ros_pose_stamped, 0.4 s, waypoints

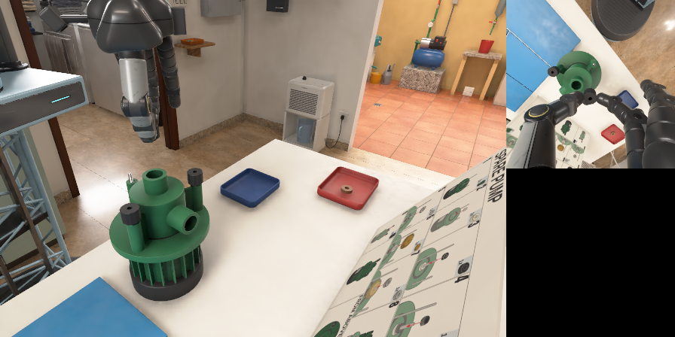R 603 -53 288, -2 4 -100, -47 88 4, 20, tips 0 -23 175, 30 95 176, 0 20 177, -30 94 176. Base. Camera 896 -412 467, -29 81 -51, 94 35 3
pose: {position: {x: 0.6034, y: -0.0529, z: 0.2876}, orientation: {x: 0.244, y: -0.969, z: -0.022, w: 0.003}}
gripper: {position: 0.0197}
thumb: {thumb_x: 0.0000, thumb_y: -0.0233, thumb_z: 0.1752}
index: {index_x: 0.0303, index_y: 0.0947, index_z: 0.1762}
middle: {middle_x: 0.0000, middle_y: 0.0197, middle_z: 0.1772}
ring: {ring_x: -0.0303, ring_y: 0.0944, ring_z: 0.1762}
base: {forward: 0.0000, left: 0.0000, turn_left: 0.000}

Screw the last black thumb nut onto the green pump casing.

pose: {position: {x: 0.5586, y: -0.0623, z: 0.2365}, orientation: {x: 0.444, y: -0.896, z: -0.022, w: 0.012}}
gripper: {position: 0.0049}
thumb: {thumb_x: 0.0000, thumb_y: -0.0099, thumb_z: 0.1704}
index: {index_x: 0.0303, index_y: 0.0946, index_z: 0.1762}
middle: {middle_x: 0.0000, middle_y: 0.0000, middle_z: 0.1699}
ring: {ring_x: -0.0303, ring_y: 0.0943, ring_z: 0.1763}
